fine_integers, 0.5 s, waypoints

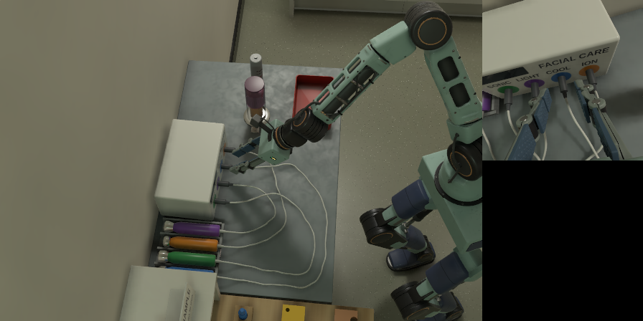R 579 -242 85, 61 -29 -74, -42 -91 1, 42. Camera 736 630 1612, -9 -49 -87, -96 29 -6
57935,-24173,8518,27255,-5857,10464,4162

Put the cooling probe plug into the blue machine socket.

52839,-20716,14249,27262,-5856,10428,4161
